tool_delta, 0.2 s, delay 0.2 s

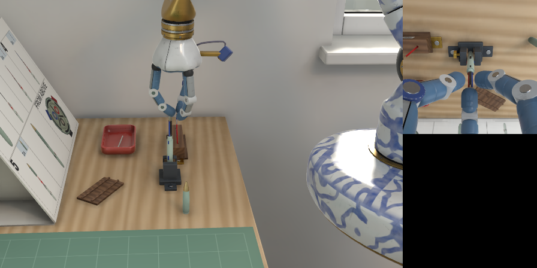R -38 464 1070, -1 100 0, -43 0 -90, 10, tips 0 -15 146, 13 7 147, -8 4 144. Camera 616, 1 43 90, 100 -2 0

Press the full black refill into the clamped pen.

R496502489500501500511t500500500i500500500m487508506
